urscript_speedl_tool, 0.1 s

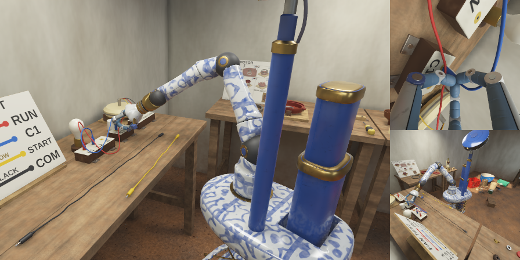R -348 468 1151, -81 57 15, -56 -82 10, 3, tips 0 -7 130, 9 4 134, -9 5 133. Base. Camera 542, 1 39 92, 100 -3 0

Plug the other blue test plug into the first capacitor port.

speedl(in_tool([-0.003, 0.007, 0.009, 0.00, 0.00, 0.00]), a=5)
rq_move(229)
set_thumb([0.000, 0.000, 0.000])
set_index([0.011, 0.008, 0.003])
set_middle([-0.014, 0.007, 0.004])
set_base([0.000, 0.000, 0.00])
